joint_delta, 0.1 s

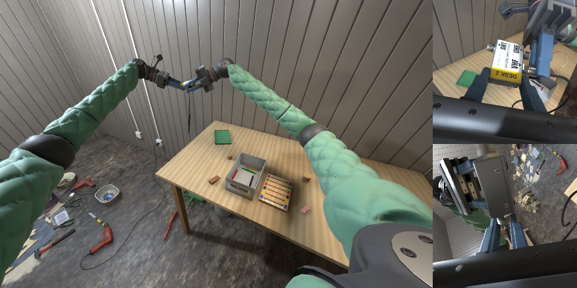R joints 69 44 -47 88 114 -65 48, 915 -192 451, 22 88 -41, -10 -40 -91, 17. L joints 82 8 -60 52 124 -76 116, 979 -176 447, -22 -88 -41, -97 24 1, 50. Torso joints 754. Camera 150 -37 687, 74 -30 -60, -37 -93 0

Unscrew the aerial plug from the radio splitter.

R553496455490452436541483 L541495458491455469525490
